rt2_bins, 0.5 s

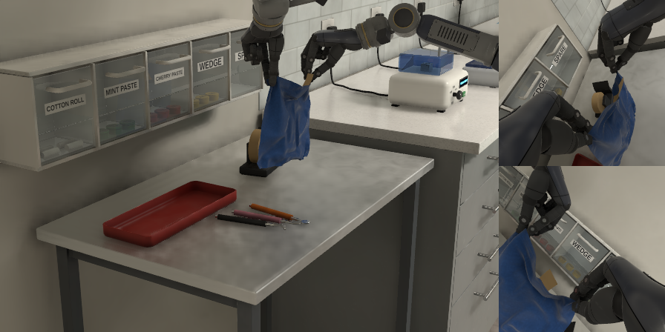R 508 -63 1102, 49 15 -86, 82 27 51, 0, tips 14 40 125, 24 48 125, 7 49 126, -10 43 56, -22 41 51. L 527 91 1121, -3 -3 -100, -63 77 -1, 0, tips 16 -41 126, 25 -50 126, 9 -50 127, -10 -43 56, -22 -42 51. Base. Camera -152 1496 1443, 44 -84 -31, -89 -46 -1

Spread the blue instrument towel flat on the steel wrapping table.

0 118 128 128 121 150 188 255 128 128 128 128 128 128 128 128 128 128 128 128 128 128 128 116 128 116 127 124 125 255 128 128 128 128 128 128 128 128 128 128 128 128 128 128 128 128 128 128
